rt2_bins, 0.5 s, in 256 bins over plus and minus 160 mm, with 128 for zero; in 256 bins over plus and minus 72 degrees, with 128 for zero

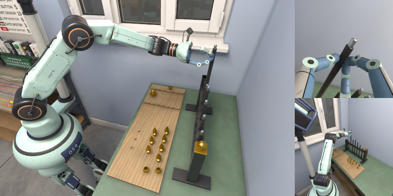R 687 367 448, 99 -11 -3, -11 -99 -4, 8, tips 0 -18 146, 7 7 142, -3 7 143. Base. Camera 646 -309 787, -27 69 -67, 95 32 -5

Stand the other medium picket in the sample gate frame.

0 128 128 69 128 128 128 255 128 128 128 128 128 128 128 128 128 128 128 128
